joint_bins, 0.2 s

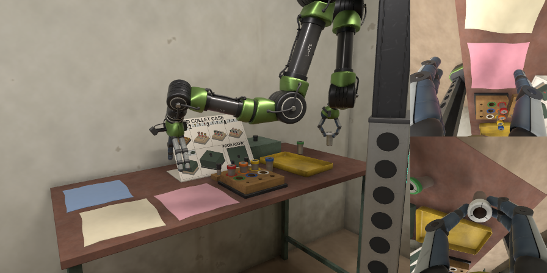R joints 82 -24 119 40 -92 94, 182 -437 133, 0 0 -100, -99 -10 0, 28, tips 0 -22 145, 12 22 146, -12 23 146. L joints 43 11 95 38 -93 111, 467 492 193, 0 0 -100, 85 -53 0, 126, tips 0 75 145, 12 -74 147, -12 -74 147. Torso joints 832. Base. Camera -179 1237 474, 56 -80 -20, -82 -57 -4

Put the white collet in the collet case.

97 137 127 127 130 143 25 128 129 127 128 128 128 128 128 128 128 128 128 128 128 128 255 128 128 128 128 128 128 128 128 128 128 128 128 128
